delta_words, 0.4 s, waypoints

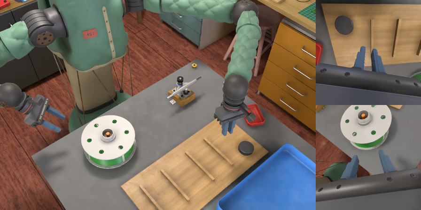R -382 1026 763, 69 72 -5, -7 0 -100, 51. L 257 1033 727, 0 99 -16, -91 -7 -42, 16. Camera 1168, 0 77 64, 100 0 0

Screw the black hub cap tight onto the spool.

R right 0 tipright 1 L right 84 down 26 near 3 tipaway 7 ccw 10 tipleft 1
